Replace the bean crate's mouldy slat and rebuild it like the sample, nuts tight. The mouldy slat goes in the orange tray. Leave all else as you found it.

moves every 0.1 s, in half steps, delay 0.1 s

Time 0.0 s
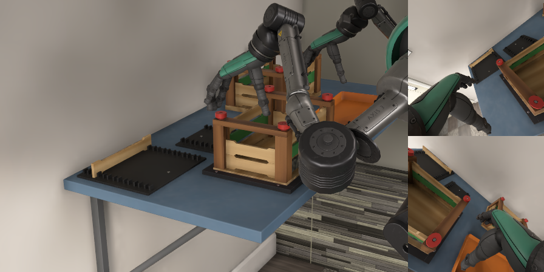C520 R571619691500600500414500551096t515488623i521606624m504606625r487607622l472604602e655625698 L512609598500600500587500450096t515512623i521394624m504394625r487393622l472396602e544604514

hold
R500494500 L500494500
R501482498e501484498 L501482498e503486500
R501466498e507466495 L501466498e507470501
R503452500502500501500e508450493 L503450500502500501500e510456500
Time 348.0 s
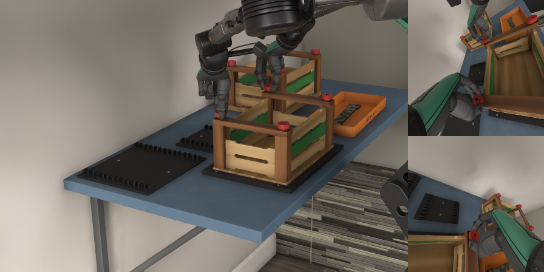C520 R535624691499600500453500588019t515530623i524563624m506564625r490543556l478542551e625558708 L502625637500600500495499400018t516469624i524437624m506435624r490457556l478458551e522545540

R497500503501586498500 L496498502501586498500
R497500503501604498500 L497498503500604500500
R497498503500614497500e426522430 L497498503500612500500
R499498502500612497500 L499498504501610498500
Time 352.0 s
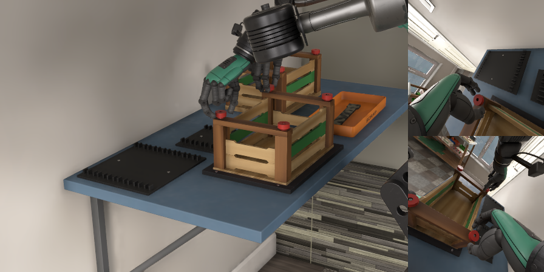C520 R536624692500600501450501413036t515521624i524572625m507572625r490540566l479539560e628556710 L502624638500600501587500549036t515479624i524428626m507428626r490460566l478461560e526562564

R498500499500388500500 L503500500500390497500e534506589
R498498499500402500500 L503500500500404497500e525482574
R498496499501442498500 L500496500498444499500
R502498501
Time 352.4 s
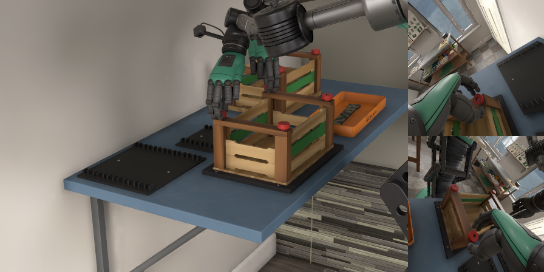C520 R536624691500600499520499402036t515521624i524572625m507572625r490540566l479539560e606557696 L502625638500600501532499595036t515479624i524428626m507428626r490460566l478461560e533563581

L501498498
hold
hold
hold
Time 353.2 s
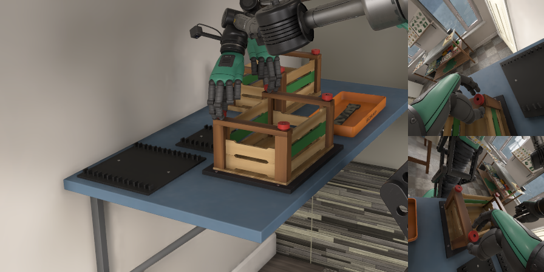C520 R536624691501600500523500403036t515521624i524572625m507572625r490540566l479539560e603557693 L502625638500600500530500595036t515479624i524428626m507428626r490460566l478461560e534563583

R500502500499500502500t500503500i500498500m500496500 L498502499t500497501i500505500m500505500
R500504500t500509500i500492500m500491500 Lt500491501i500511500m500510500
Rt500511500i500490500m500489500 L498502499t500489501i500507500m500511500
R500500500502504501500t500501500i500500501m500499500 L500500500500504500500t500494500i500507500m500506500
R500498500502526501500t501506498i499500499m499499498r500500499l500500499 L500500500502526501500t500498499i499503499m500502499
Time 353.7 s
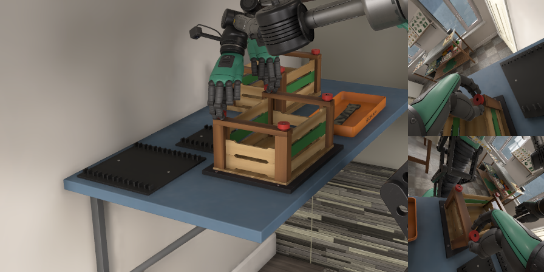C520 R536624692500600500523500403023t515527624i524565625m507565625r490540566l479539560e603557693 L502625638500600500530500595022t515472625i524435626m507436626r490460566l478461560e534563583

R500500500500554500500t502515495i499497498m499495497r500500497l501500497 L500500500502554501500t501490496i499508498m499505497r500500499l501500499e477490461
R502500501498584499500t502522493i499491497m499491496 L500500500502584501500t502480493i498511496m499509495r500500497l501500497
R501500498498604499500i499493498r500500497e608498569 L502500501499604502500t502474491i498513496m499512495
R503498497500612500500t502520494i499491498m500490497r500500497l501500497 L500498500499612502500r500500497
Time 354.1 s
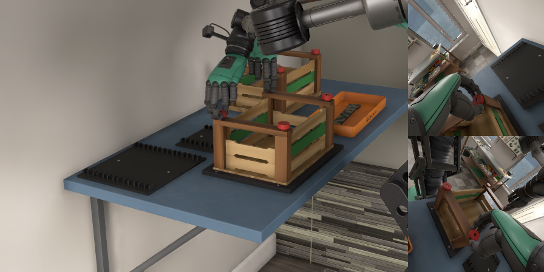C520 R536625692500600501488501401020t515529623i523565624m506564624r490540563l479539557e614558702 L502625638500600501562499578019t515471624i524437626m506437625r490460565l479461559e529561575

R503498497499612502500 L500498500502610501500t502476492r500500497l501500497e472468413
R500498497499598502500t503521494r500500497 L500498500502596501500r500500497
R500500497500584500500t503521493i499491498m500489496r500500497l500500498 L500498500500580500500r500500497
R500500497500576500500 L498498499500572500500r500500497l500500498
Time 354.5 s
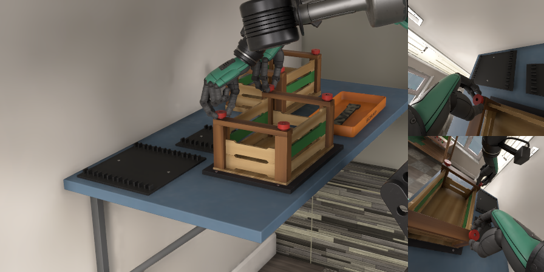C520 R536624692500600500422500437019t514530624i524564624m506564625r491540560l480539555e634555712 L502625638500600500599500513018t515470624i524438626m505437625r490460561l480461555e524556558

R501500498500574500500 L498498499500572500500t501482495i498509497m501508497l500500498e495480439
R500500497500572500500r499501498l500501499 L498498499500572500500r500499498
R500500497500572500500 L500498500500570500500t501479493i498511496m500510496l500499498
R500500497501578498500 L500498500500578500500t502476491i498512495m500511495r499499499e502480453
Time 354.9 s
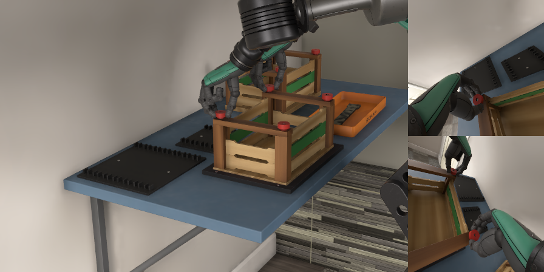C520 R536624692500600500401500485019t514530624i524563625m507564625r490540558l479539553e638551714 L502625638500600500592500461019t515471625i524437626m506437625r491460558l479461553e523552546

R500500497501590498500r500501499l500501499 L501500498501590498500t502477492i498512496r499499499
R498500499502592501500 L501500498501590498500l500499499e499462476
R498500499502580501500 L500498500501578498500t502477492r500499499
R500500500503568500500t504522492i498492497r500502499l500501499 L500498500500568500500i497513496m499512495r500499499
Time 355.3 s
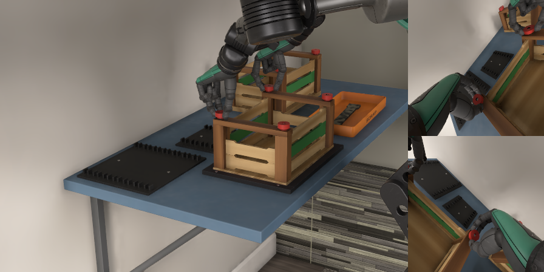C520 R536624691500600499410500544019t514530624i524563625m507564625r490541557l478541552e635554713 L502625637500600500553499415018t515470624i525437625m507437625r490459557l479460551e523547538

R500500500501564498500 L499498502502564501500l500499500
R500500500501566498500 L499498502502564501500
R500498500501566498500 L499498502500566500500r500498499e504544508
R499498502501566498500 L499498502500568500500e506560515
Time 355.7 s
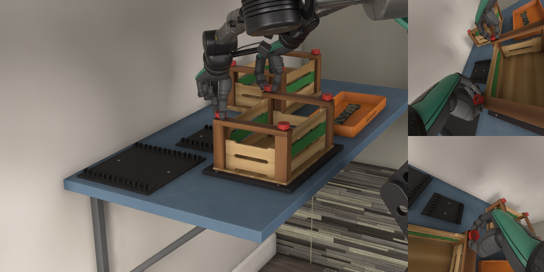C520 R536624691499600499436500577019t515530624i523564625m507564625r490543556l478542551e627559709 L502625638500600500514500401018t515470624i525437626m506437625r490458556l478459551e522545539

R499500502501574498500e440514462 L500498500501576498500
R499500502501590498500 L500498500501590498500
R499498502501604498500 L499498502500604500500
R499498502500610497500e429522432 L500498500502612501500
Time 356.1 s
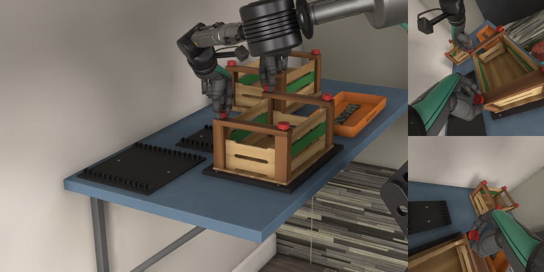C520 R535624691499600500492500600019t515530624i523564625m507564625r490543556l478542551e615562701 L502625637500600500455500411018t516470624i525437626m506437625r490457556l478458551e523555546

R500498503500606497500 L500498500500608500500
R500498503501590498500e447494447 L500496500500590500500
R502498501501566498500e459478465 L502496501499566502500
R502498501500534500500 L502496501497534500500
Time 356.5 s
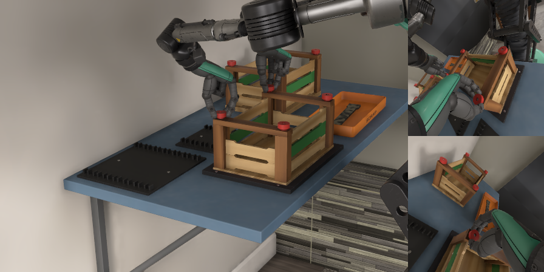C520 R535624691499600500561501579019t515530624i523564624m507564625r490543556l478542551e602565689 L501625638500600501407501464018t516470624i525437626m506437625r490457556l478458551e526558569

L500496500497512500500
R502498501t502516495i499494498m499491496 Lt499477492i497514495
Rt501514496i499495499m499492497
Rt501508498i500497499m500495498 Lt499486496i498508498m500507498
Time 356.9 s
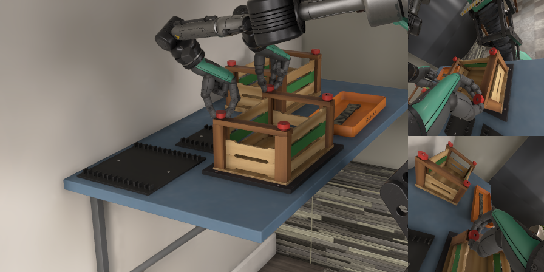C520 R535624691499600500572501569019t516530624i523564625m506564625r490543556l478542551e600563687 L501625638501600501402501479018t516470624i525437626m506437625r490457556l478458551e528557576

R502496501t500502500i500499500m501499500 L503496500t500498500i500501500m500501500
R502496501500496500500t500500499i500501500m501501500 L504494498499496502500t501501500i500499500m500499500
R502496501500486500500t500500499i500502500m500502500 L504496498500486500500t501501500i500499500
R501498498500464500500t500499500i500502500m500502500 L501498498500464500500t500501499i500498499m500498499
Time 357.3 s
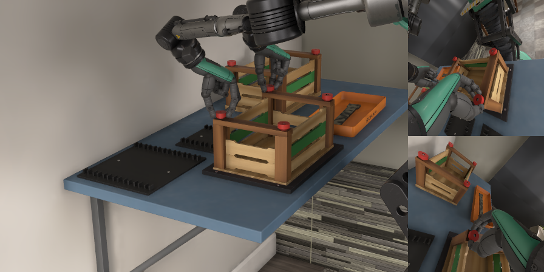C520 R536624691499600500572501569021t515528624i524564625m507564625r490543556l478542551e600563687 L502625638500600501402500478020t516472625i525436626m506437626r490457556l478458551e528557575

R501498498500428500500t500499500i500503500m500503500e533484545 L501500498498428499500t500501500i500497500m500497500
R501500498500400500500t500495500i500506500m500506500r500498502l500499502 L500498497498400499500t500506500i500491500m500493500r500502502l500501502
R503500500500388500500i500505500r500499504l500499503 L501498496500388500500t500507500i499492500m500493500r500501504l501502503e487494369
R504500498500392500500t500496500r500497505l501498506 L503498497500390500500t499505500i499495500r500502507l501502505
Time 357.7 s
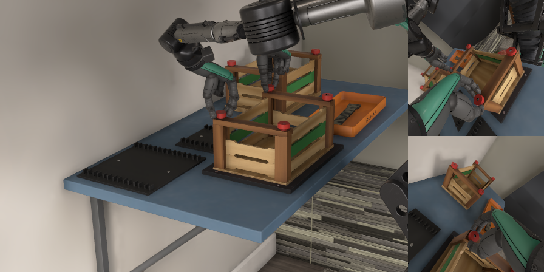C520 R535624692500600500542500591026t516526624i523567625m507567625r490543556l478542551e607560695 L502625638500600500417500445026t516474625i525434626m506434625r490457556l478458551e524558558

R503498500499404502500r500499506l500499504e564470554 L504500498501400498500t499501500l500501503
R501500498499412502500 L502500501502410501500i500501500r500500504
R500498500499420502500r500500504l500500502 L500500500502418501500r500500502l500500502
R500498500499426502500 L503500500501424498500r500500502
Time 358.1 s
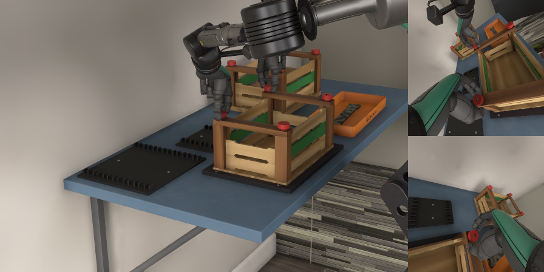C520 R536624691500600500461500592035t515521624i524571625m507572625r490540563l478540556e620555706 L502625637500600499485499401037t515479625i524427626m506428625r490459563l478460556e524554539

R499498502499430502500r500500502e551482526 L503500500501428498500m501500500
R499500502499428502500i500501500l501499502 L502500501500426500500r500501502l500500502
R500500500499422502500r500500501l501500501 L500498500500420500500
R500498500497420500500l501500501e539476516 L499498502500416500500
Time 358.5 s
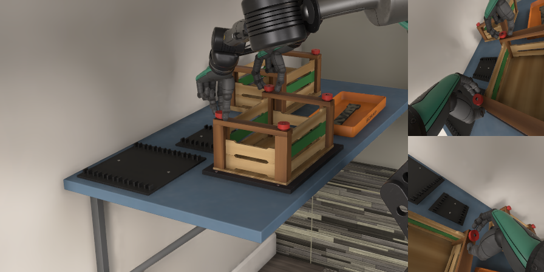C520 R536624691500600500419500559035t515521624i524572625m507572625r490540565l478539558e631552712 L502625637500600500537500407036t515479625i524428626m506428625r490459565l478460558e524551535

R502500501498422499500l500500501e524466512 L499498502502420501500l501500501
R497498503499428502500 L499498502502426501500
R497498503499434502500 L497500500500430500500
R497498503499436502500 L498500499498432499500
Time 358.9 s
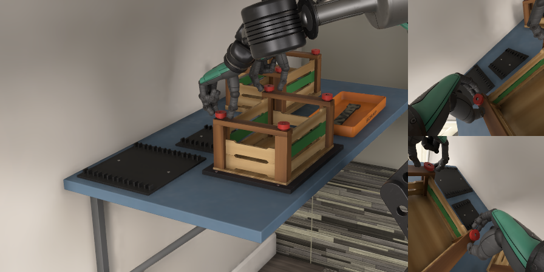C520 R536624691500600500400500507036t515521624i524572625m507572625r490540566l479539559e637546714 L502625637500600501581500441036t515479625i524428626m507428625r490460566l479461559e524555540

R499500504500436500500 L500500500498434499500
R499498502500434500500 L500502500498434499500e502514555
R498498499499432502500e489544491 L500502500498434499500
R498498499499422502500e478564482 L500500500498422499500
